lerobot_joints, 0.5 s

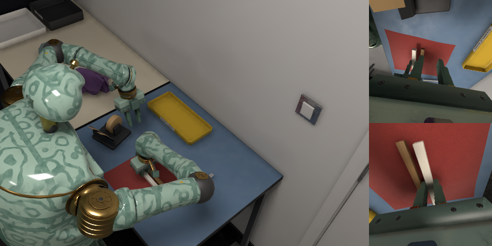R joints 85 16 -104 106 93 -81 26, 384 10 45, 0 16 -99, -100 -1 0, 15. L joints 94 50 -90 116 118 -89 1, 445 161 172, 0 -25 -97, 100 0 0, 30. Torso joints 288. Base. Camera -96 -734 1282, 46 51 -73, 78 -63 5
{"right_j1.pos": 85.1, "right_j2.pos": 16.3, "right_j3.pos": -104.0, "right_j4.pos": 106.3, "right_j5.pos": 93.5, "right_j6.pos": -80.5, "right_j7.pos": 26.2, "right_grip.pos": 14, "left_j1.pos": 94.0, "left_j2.pos": 50.2, "left_j3.pos": -89.7, "left_j4.pos": 115.7, "left_j5.pos": 117.9, "left_j6.pos": -89.4, "left_j7.pos": 0.9, "left_grip.pos": 27, "t1.pos": 288.1, "forward.pos": 0.0, "left.pos": 0.0, "turn_left.pos": 0.0}

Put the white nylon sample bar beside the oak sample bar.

{"right_j1.pos": 83.1, "right_j2.pos": 16.0, "right_j3.pos": -104.6, "right_j4.pos": 104.5, "right_j5.pos": 91.4, "right_j6.pos": -79.4, "right_j7.pos": 24.8, "right_grip.pos": 0, "left_j1.pos": 93.9, "left_j2.pos": 50.2, "left_j3.pos": -89.7, "left_j4.pos": 115.7, "left_j5.pos": 117.9, "left_j6.pos": -89.4, "left_j7.pos": 0.9, "left_grip.pos": 27, "t1.pos": 288.2, "forward.pos": 0.0, "left.pos": -0.1, "turn_left.pos": 0.0}
